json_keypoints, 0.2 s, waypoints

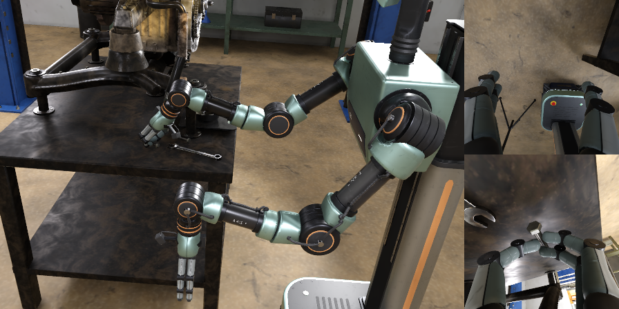R 742 -233 777, 48 -17 -86, 55 83 14, 0, tips 0 -11 129, 12 9 131, -12 3 129. L 544 238 652, 0 0 -100, 0 -100 0, 126, tips 0 75 145, 12 -74 147, -12 -74 147. Camera 441 1117 1517, 1 -87 -49, -100 -5 6
{"right": {"points": [684.7, -212.0, 880.1, 736.4, -240.9, 775.3, 747.3, -224.3, 778.0], "thumb": [0.0, -10.8, 129.0], "index": [11.5, 9.0, 130.8], "middle": [-11.5, 3.4, 128.7]}, "left": {"points": [544.5, 238.0, 771.7, 544.3, 165.0, 651.7, 544.1, 311.1, 651.7], "thumb": [0.0, 75.2, 145.4], "index": [11.5, -74.1, 146.5], "middle": [-11.5, -74.1, 146.5]}}

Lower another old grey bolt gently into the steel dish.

{"right": {"points": [636.6, -225.8, 882.3, 690.1, -255.8, 778.8, 699.6, -238.3, 780.5], "thumb": [0.0, -7.1, 126.7], "index": [11.5, 3.8, 128.3], "middle": [-11.5, 4.1, 128.3]}, "left": {"points": [544.5, 237.7, 771.8, 544.3, 164.9, 651.6, 544.2, 311.0, 651.9]}}
